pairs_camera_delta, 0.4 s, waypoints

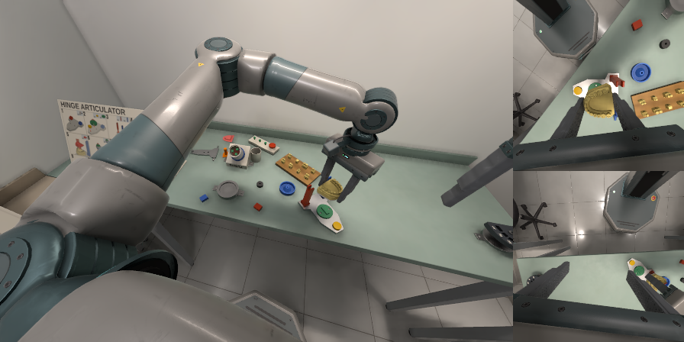R 419 71 293, 0 68 73, -90 -31 29, 128. L 231 59 525, 0 68 73, -56 -60 57, 60. Base. Head 25 47. Camera 563, 0 -68 -73

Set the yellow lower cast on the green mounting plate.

R: position x=-1 y=-1 z=+0 | L: position x=+12 y=+57 z=+54 rotation rx=+0.5 ry=+6.4 rz=+6.3 grip=-10 | base forward=+0 left=+0 turn_left=+0.0
